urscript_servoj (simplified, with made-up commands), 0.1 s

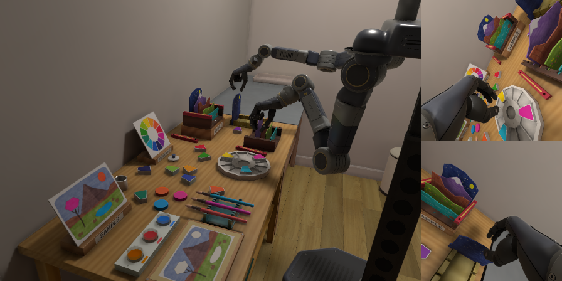R joints 25 78 -70 42 68 -53 -1, 741 -212 192, 5 2 -100, 96 26 6, 24, tips 15 27 125, 24 66 125, 7 66 125, -10 41 66, -21 39 60. L joints -6 10 -28 119 -34 -98 14, 431 140 154, 9 37 -92, -100 1 -10, 12, tips 15 -33 125, 23 -60 126, 6 -61 125, -10 -40 66, -22 -39 60. Torso joints 619. Base. Camera -83 1232 621, 51 -76 -41, -82 -58 4
right: servoj([0.4407, 1.3540, -1.2292, 0.7343, 1.1940, -0.9265, -0.0211])
right: rq_move(191)
right: set_thumb([0.015, 0.027, 0.125])
right: set_index([0.024, 0.066, 0.125])
right: set_middle([0.007, 0.066, 0.125])
right: set_ring([-0.010, 0.041, 0.066])
right: set_little([-0.021, 0.039, 0.060])
left: servoj([-0.1087, 0.1816, -0.4857, 2.0711, -0.6010, -1.7026, 0.2425])
left: rq_move(222)
left: set_thumb([0.015, -0.033, 0.125])
left: set_index([0.023, -0.060, 0.126])
left: set_middle([0.006, -0.061, 0.125])
left: set_ring([-0.010, -0.040, 0.066])
left: set_little([-0.022, -0.039, 0.060])
set_torso([0.619])
set_base([0.000, 0.000, 0.0000])

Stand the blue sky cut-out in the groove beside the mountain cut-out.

right: servoj([0.4318, 1.3444, -1.2322, 0.7185, 1.1867, -0.9146, -0.0280])
right: rq_move(190)
right: set_index([0.024, 0.067, 0.125])
right: set_little([-0.022, 0.039, 0.059])
left: servoj([-0.1097, 0.1823, -0.4857, 2.0689, -0.6034, -1.7037, 0.2448])
left: set_little([-0.021, -0.039, 0.059])
